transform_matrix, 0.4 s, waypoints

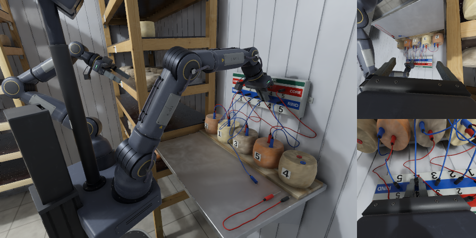R 623 -415 1182, 54 -21 -82, 36 93 0, 10. L 230 103 1292, 52 -63 -58, 77 64 0, 110. Base. Camera -213 -681 1404, 67 65 -36, 68 -73 -5
right matrix: -0.763 0.362 0.535 0.623 0.295 0.932 -0.210 -0.415 -0.575 -0.002 -0.818 1.182; gripper: 0.010
left matrix: -0.371 0.768 0.522 0.230 0.440 0.641 -0.629 0.103 -0.818 -0.004 -0.576 1.292; gripper: 0.110
base: 0.000 0.000 0.000

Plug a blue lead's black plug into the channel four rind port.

right matrix: -0.754 0.362 0.547 0.641 0.290 0.932 -0.217 -0.421 -0.589 -0.005 -0.808 1.184; gripper: 0.000
left matrix: -0.371 0.768 0.522 0.229 0.440 0.641 -0.629 0.104 -0.817 -0.004 -0.576 1.292
